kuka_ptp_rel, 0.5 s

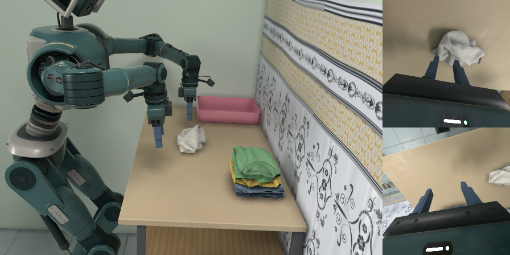R joints 117 68 -113 135 -86 76 -112, 342 -227 153, 11 10 -99, 4 99 10, 68. L joints 85 41 -90 104 88 -81 -120, 458 133 95, 3 -12 -99, -5 -99 12, 35. Torso joints 339. Base. Camera 341 -1385 646, 8 93 -37, 100 -6 6

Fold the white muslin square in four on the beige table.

R: PTP_REL {A1 -0.02, A2 0.05, A3 -0.02, A4 -0.02, A5 -0.01, A6 -0.01, A7 -0.06}
L: PTP_REL {A1 0.34, A2 -6.34, A3 -0.11, A4 -3.76, A5 -0.16, A6 -1.82, A7 2.40}
